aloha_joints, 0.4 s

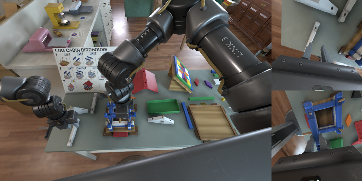R joints 105 -4 -114 119 -60 2 -50, 363 -12 176, -1 0 -100, 99 -17 -1, 17. L joints 93 37 -125 124 -61 -15 -9, 396 262 89, 0 0 -100, -3 -100 0, 30. Torso joints 784. Base. Head -12 54. Camera 122 -15 690, 58 -12 -81, -21 -98 0
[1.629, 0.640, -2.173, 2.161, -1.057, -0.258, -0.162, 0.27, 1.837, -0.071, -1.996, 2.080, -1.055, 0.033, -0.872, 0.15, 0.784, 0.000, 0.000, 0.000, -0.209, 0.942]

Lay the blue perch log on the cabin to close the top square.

[1.597, 0.736, -2.199, 2.154, -1.037, -0.303, -0.461, 0.27, 1.801, -0.119, -2.012, 2.032, -1.055, 0.007, -0.863, 0.08, 0.784, 0.000, 0.000, 0.000, -0.209, 0.942]
